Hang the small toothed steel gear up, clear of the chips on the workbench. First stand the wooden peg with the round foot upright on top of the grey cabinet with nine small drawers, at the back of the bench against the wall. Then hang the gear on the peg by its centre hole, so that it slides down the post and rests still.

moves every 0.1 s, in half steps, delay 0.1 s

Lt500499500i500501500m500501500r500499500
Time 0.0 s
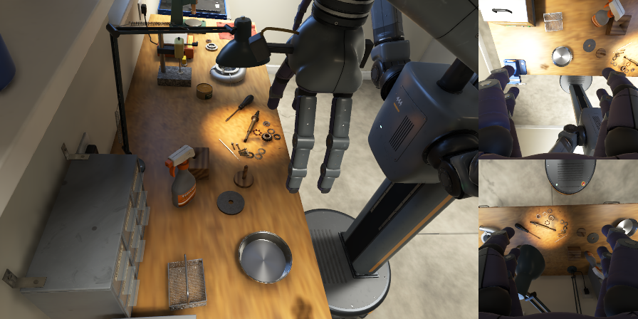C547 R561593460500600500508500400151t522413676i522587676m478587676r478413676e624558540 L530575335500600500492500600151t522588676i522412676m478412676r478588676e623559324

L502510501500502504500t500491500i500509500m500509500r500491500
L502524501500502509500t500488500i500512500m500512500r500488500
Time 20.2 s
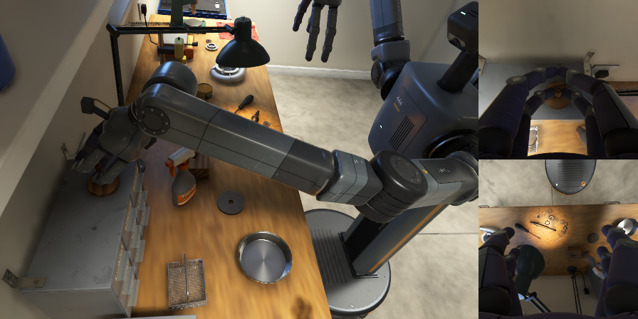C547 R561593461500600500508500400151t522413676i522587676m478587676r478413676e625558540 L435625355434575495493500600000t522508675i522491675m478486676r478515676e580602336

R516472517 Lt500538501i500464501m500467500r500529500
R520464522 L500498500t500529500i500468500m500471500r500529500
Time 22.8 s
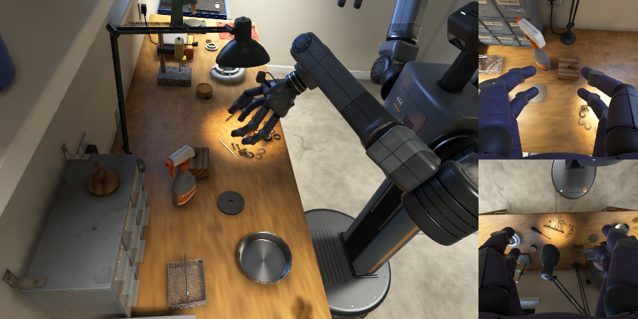C547 R577564479499600499508499400151t522413676i522587676m478587676r478413676e653550533 L518642419433574492489500599078t522549676i522452676m478452676r478548676e592589324

L546552581
L543554581
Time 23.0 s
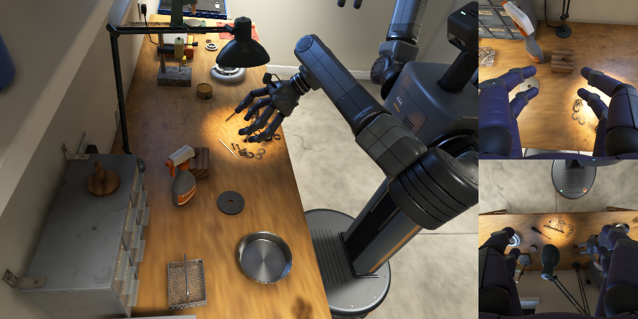C547 R577564479499600499508499400151t522413676i522587676m478587676r478413676e653550533 L524648428433574492488500599078t522549676i522452676m478452676r478548676e587589332

L543554581
L542556579e468502582
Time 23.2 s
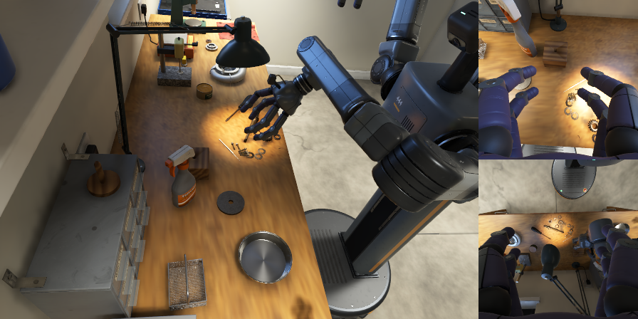C547 R577564479499600499508499400151t522413676i522587676m478587676r478413676e653550533 L528654437433574491488500599078t522549676i522452676m478452676r478548676e582589341

L542558579500500500500
L543560577
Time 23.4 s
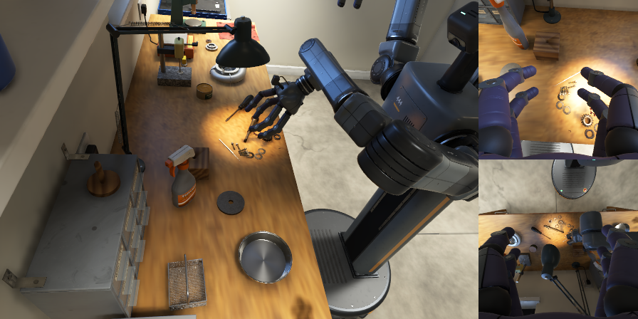C547 R577564479499600499508499400151t522413676i522587676m478587676r478413676e653550533 L533660446433574491487500599078t522549676i522452676m478452676r478548676e579590351

L540564573502500501500
L538568570
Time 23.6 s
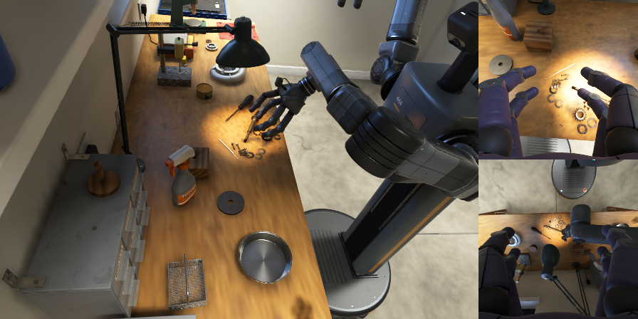C547 R577564479499600499508499400151t522413676i522587676m478587676r478413676e653550533 L538667454433573491487500599078t522549676i522452676m478452676r478548676e576592360

L534568563500500500500
L528562553
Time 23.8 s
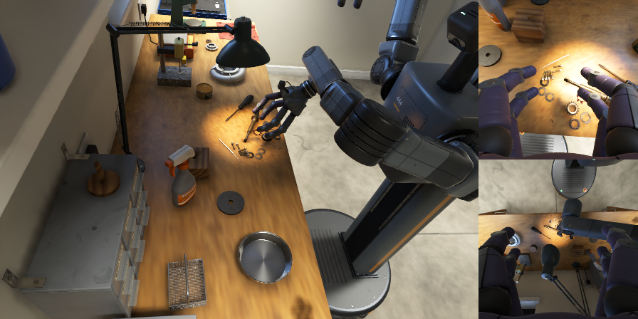C547 R577564479499600499508499400151t522413676i522587676m478587676r478413676e653550533 L542675462433573491487500599078t522549676i522452676m478452676r478548676e574595370

L523554542
L516540529
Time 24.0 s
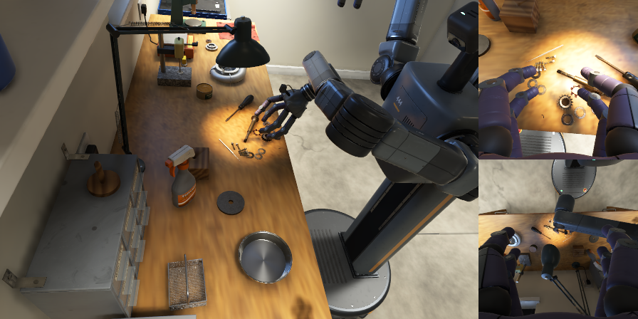C547 R577564479499600499508499400151t522413676i522587676m478587676r478413676e653550533 L544682468433573490486501599078t522549676i522452676m478452676r478548676e573598376

L511528517
L505514507
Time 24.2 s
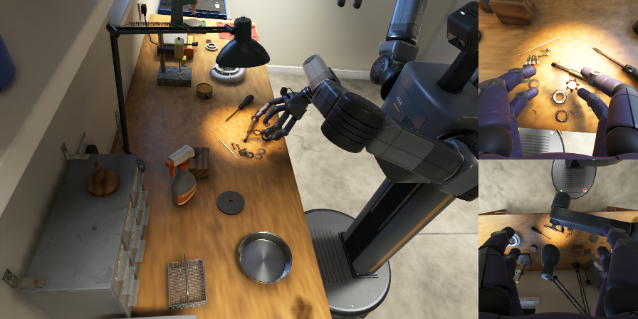C547 R577564479499600499508499400151t522413676i522587676m478587676r478413676e653550533 L546686471433573490486501599078t522549676i522452676m478452676r478548676e573600379

hold
hold
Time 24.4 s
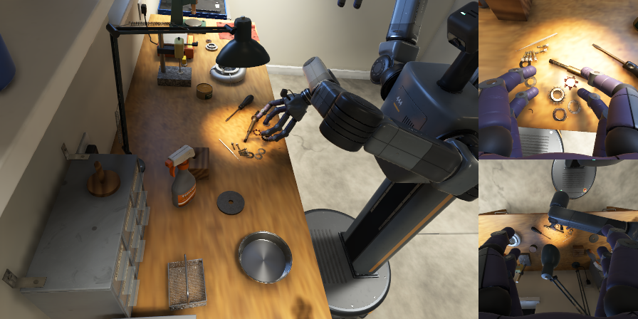C547 R577564479499600499508499400151t522413676i522587676m478587676r478413676e653550533 L546687471433573491487500599078t522549676i522452676m478452676r478548676e573600380

hold
hold
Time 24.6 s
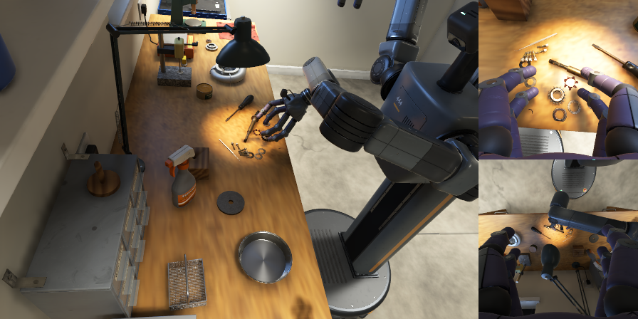C547 R577564479499600499508499400151t522413676i522587676m478587676r478413676e653550533 L546687471433573491487500599078t522549676i522452676m478452676r478548676e573600379

L501510498t500496500i500504500m500504500r500496500
L501520498t500488500i500512500m500512500r500488500
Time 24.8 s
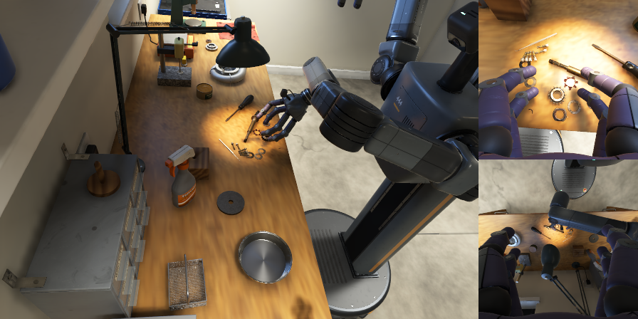C547 R577564479499600499508499400151t522413676i522587676m478587676r478413676e653550533 L546688471433573491487500599077t522548676i522452676m478452676r478548676e573601380

L503526499t500488500i500512500m500512500r500488500
L503526499t500487500i500512500m500512500r500488500
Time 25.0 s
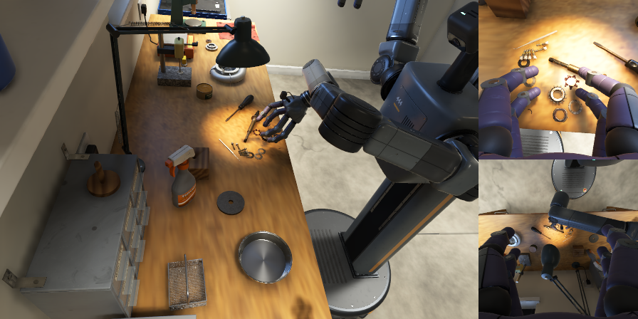C547 R577564479499600499508499400151t522413676i522587676m478587676r478413676e653550533 L546690471433573491487500599059t522539676i522460676m478461676r478539676e573602380

L503524499t500487500i500513500m500513500r500488500
L501518498t500498499i500502499m500502499r500498499
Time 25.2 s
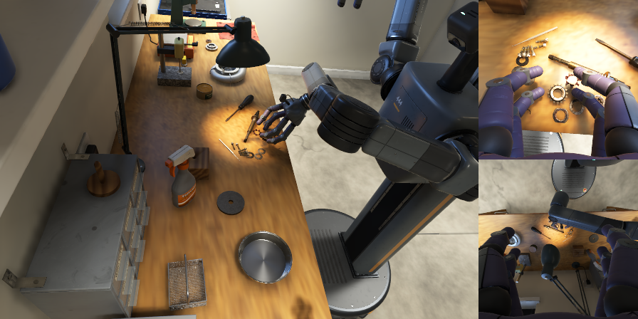C547 R577564479499600499508499400151t522413676i522587676m478587676r478413676e653550533 L547693471433573491487500599045t522531676i522467676m478467676r478533676e573603381

L501512498t500492498i500511497m500511497r500489498
L501506498t500485495i500521493m500522493r500479494
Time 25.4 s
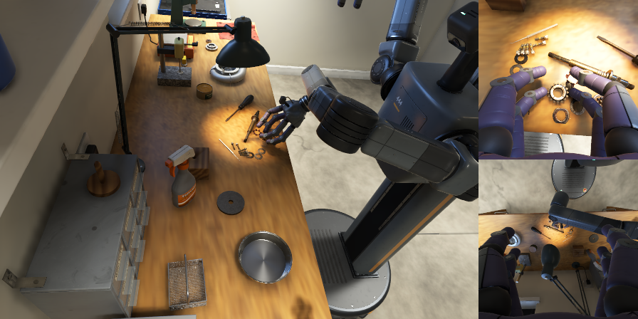C547 R577564479499600499508499400151t522413676i522587676m478587676r478413676e653550533 L547694471433573491487500599041t522530676i522470675m478469675r478531675e572604381

L500504500t500477492i500532488m500533488r500467488
Lt500482493i500526490m500532488r500467488
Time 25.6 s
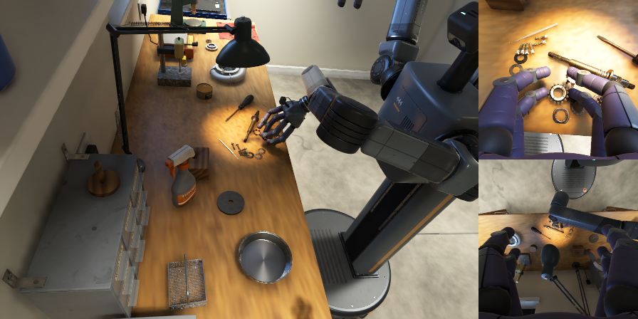C547 R577564479499600499508499400151t522413676i522587676m478587676r478413676e653550533 L547694471433573491487500599008t522515671i522488670m478473675r478529675e572604381

Lt500494498i500510497m500527490r500471490
Lt500515506i500479509m500502501r500496501
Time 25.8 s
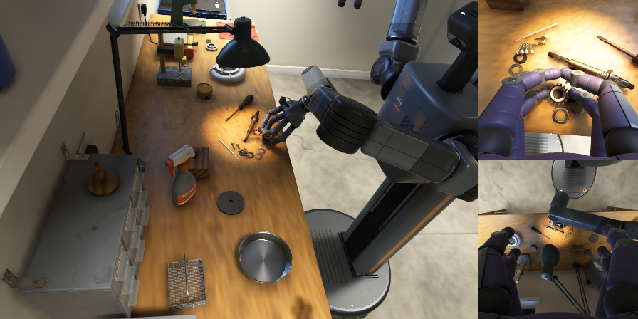C547 R577564479499600499508499400151t522413676i522587676m478587676r478413676e653550533 L547694471433573491487500599000t522511670i522495667m478473675r478529675e572604381

Lt500515506m500502502
Lr500495501
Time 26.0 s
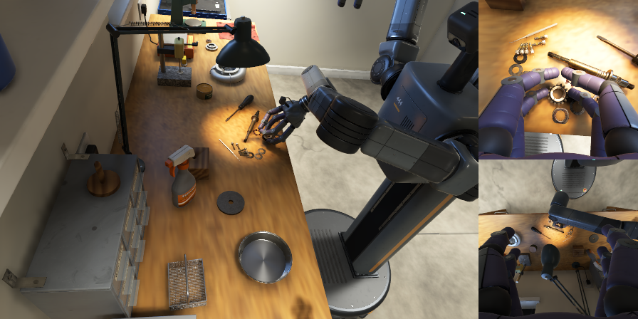C547 R577564479499600499508499400151t522413676i522587676m478587676r478413676e653550533 L547694471433573491487500599021t522522674i522481674m478471676r478529676e572604381

Lm500504501r500494501
Lm500505500r500493500
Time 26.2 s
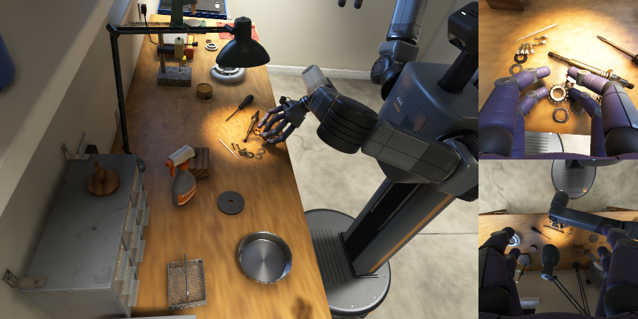C547 R577564479499600499508499400151t522413676i522587676m478587676r478413676e653550533 L547694471433573491487500599031t522525676i522475676m478471677r478529677e572604381

Lr500492499
Lm500506499
L497504496m500507498r500491498
L497486492m500508498
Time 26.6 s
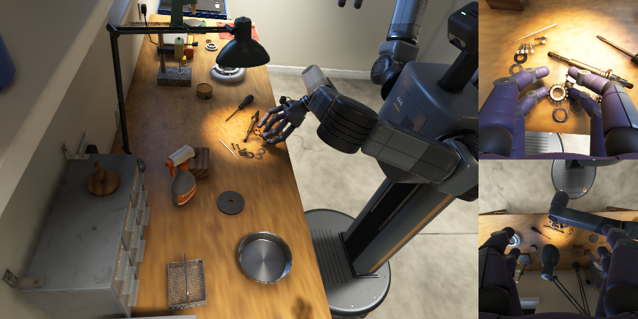C547 R577564479499600499508499400151t522413676i522587676m478587676r478413676e653550533 L547694471433574491487500599032t522525676i522475676m478471677r478529677e572604381

L498462487r500490497
L494434477m500509498r500489497
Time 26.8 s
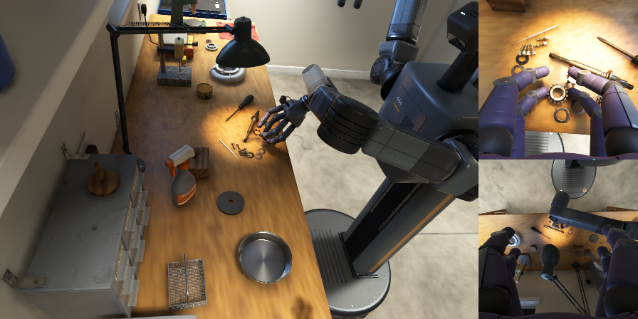C547 R577564479499600499508499400151t522413676i522587676m478587676r478413676e653550533 L547690470433573491487500599032t522525676i522475676m478471677r478529677e573602379

L491418466m500510498
L480414453m500510497r500488496
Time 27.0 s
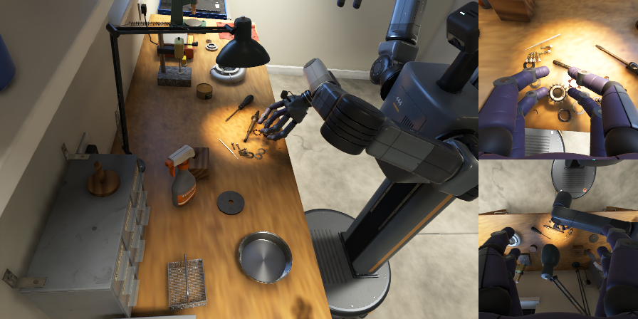C547 R577564479499600499508499400151t522413676i522587676m478587676r478413676e653550533 L546681466433573491487500599032t522525676i522475676m478471677r478529677e574597373

L469418443500502500500m500511497
L460422438r500488496
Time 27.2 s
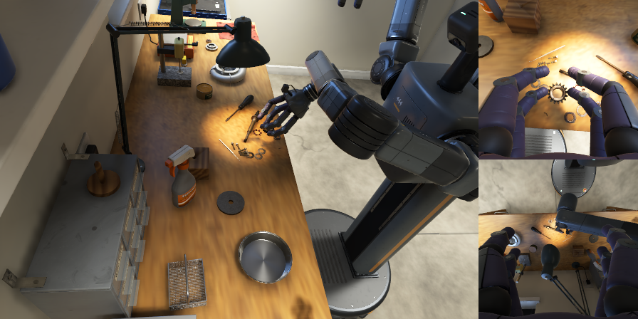C547 R577564479499600499508499400151t522413676i522587676m478587676r478413676e653550533 L542672460432573492488500599032t522525676i522475676m478471677r478528677e575593364

L455428435m500513496r500488496
L450434433500502500500r500487496
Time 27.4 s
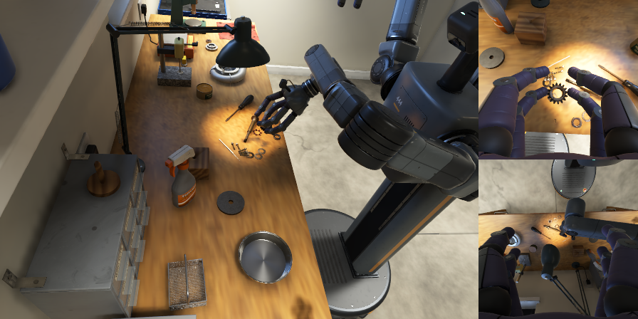C547 R577564479499600499508499400151t522413676i522587676m478587676r478413676e653550533 L537664453433573492488500599032t522525676i522475676m478471677r478528676e578590355

L448438432m500514496
L444440430m500514496r500486496
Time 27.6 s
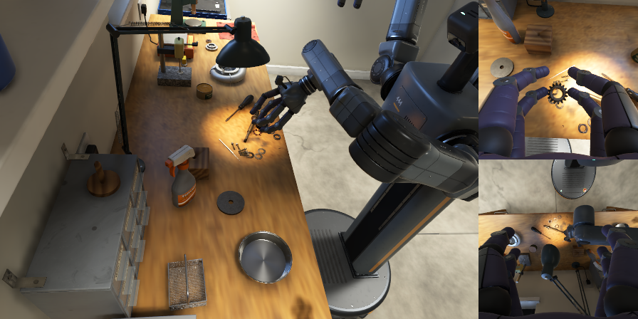C547 R577564479499600499508499400151t522413676i522587676m478587676r478413676e653550533 L532657445432573493490499599032t522525676i522475676m478471677r478528676e581589346

L443444429m500515495
L440446430500502500500r500485495
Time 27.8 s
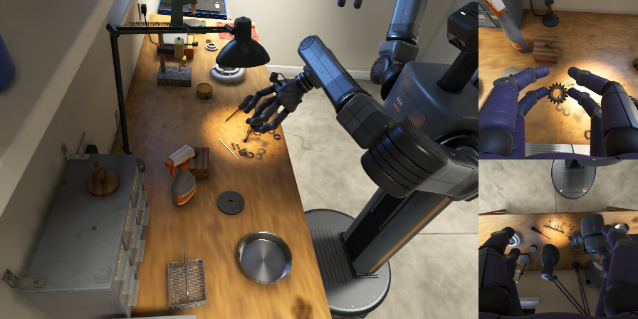C547 R577564479499600499508499400151t522413676i522587676m478587676r478413676e653550533 L525651437433573493490499599032t522525676i522475676m478471677r478528676e584589338

L436446432m500516495
L436448432m500516495r500484495
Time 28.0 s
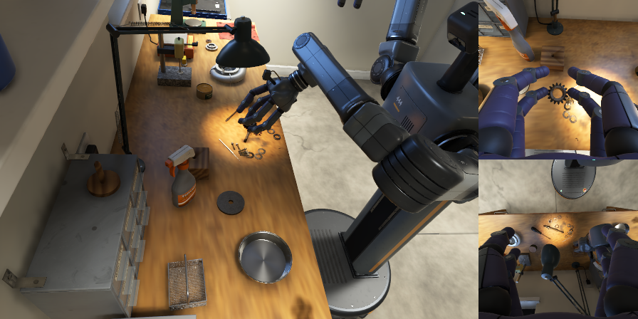C547 R577564479499600499508499400151t522413676i522587676m478587676r478413676e653550533 L518645430433574494491499600032t522525676i522475676m478471676r478528676e587589331

L435450434499500502500m500517495
L433450435r500483495e523500465
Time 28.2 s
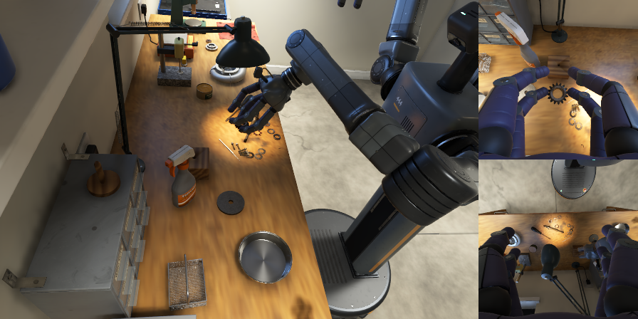C547 R577564479499600499508499400151t522413676i522587676m478587676r478413676e653550533 L511640422432573494491500600032t522525676i522475676m478472676r478528676e590590326

L431452434m500518494e520500470
L431454434500502500500r500482494e515504476
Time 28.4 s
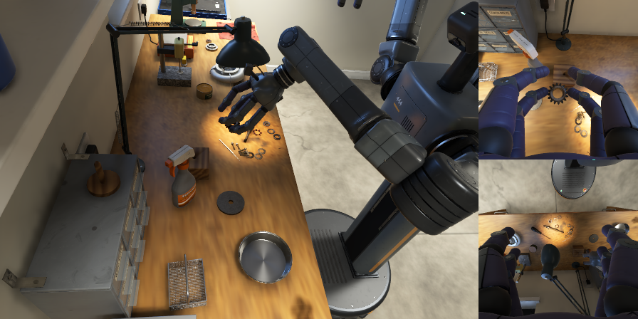C547 R577564479499600499508499400151t522413676i522587676m478587676r478413676e653550533 L503634415432573494491500600032t522525676i522475676m478472676r478528676e592590323

L428454435m500519494e512506481
L428454435r500481494
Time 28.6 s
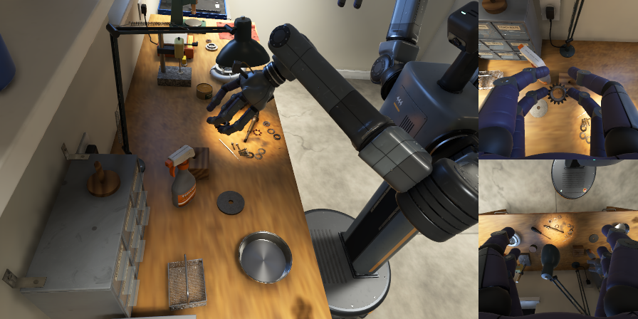C547 R577564479499600499508499400151t522413676i522587676m478587676r478413676e653550534 L495629408433574495492500600032t522525676i522475676m478472676r478528676e594591320

L427456437m500520494
L429456438r500480494
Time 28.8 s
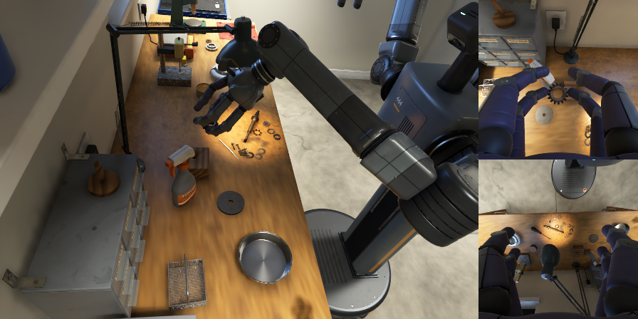C547 R577564479499600499508499400151t522413676i522587676m478587676r478413676e653550533 L487624401433574495492500600032t522525676i522475676m478472676r478528676e594591320

L429456438
L428458435m500521493r500479493
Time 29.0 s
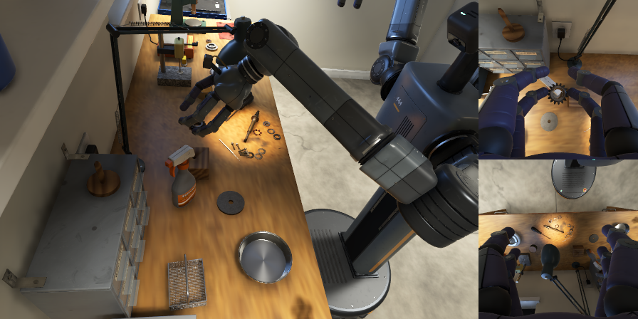C547 R577564479499600499508499400151t522413676i522587676m478587676r478413676e653550533 L479620394433574495492500600032t522525676i522475676m478472676r478528676e593592320

L426462434
L425464433m500522493r500478493
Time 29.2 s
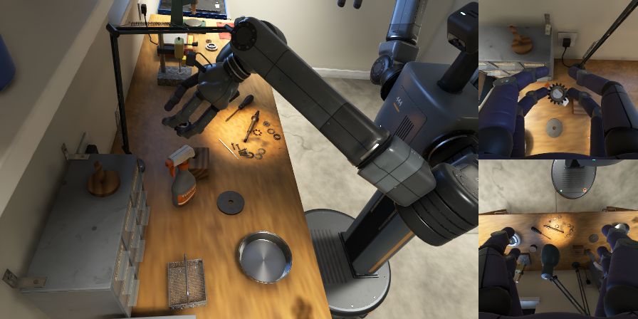C547 R577564479499600499508499400151t522413676i522587676m478587676r478413676e653550533 L471615386433574495492500600032t522525676i522475676m478472676r478528676e592592321

L423470432499502502500
L423478432m500523493r500477492
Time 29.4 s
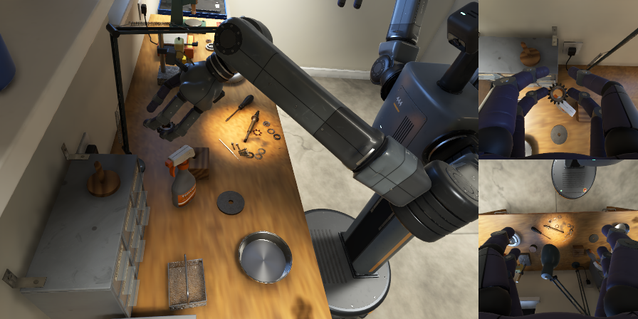C547 R577564479499600499508499400151t522413676i522587676m478587676r478413676e653550533 L462612379433574495493500600032t522525676i522475676m478472676r478528676e590593324

L423484432
L422490434r500476492
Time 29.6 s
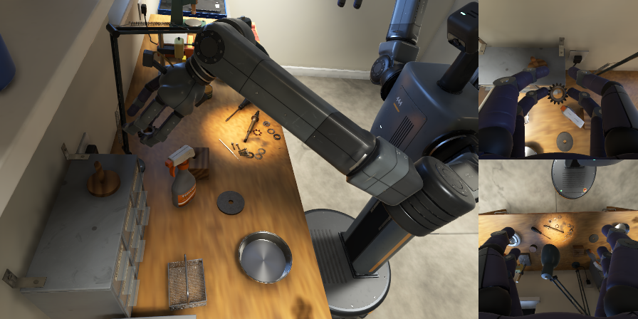C547 R577564479499600499508499400151t522413676i522587676m478587676r478413676e653550533 L454610371433574495493500600032t522525676i522475676m478472676r478528676e587594327

L425500436m500524492
L435506443
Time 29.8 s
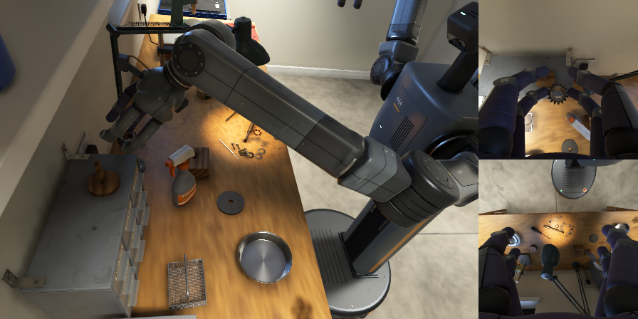C547 R577564479499600499508499400151t522413676i522587676m478587676r478413676e653550533 L445610364433574495493500600032t522525676i522475676m478472676r478528676e584595332

L447510454m500525492r500475491
L461508466
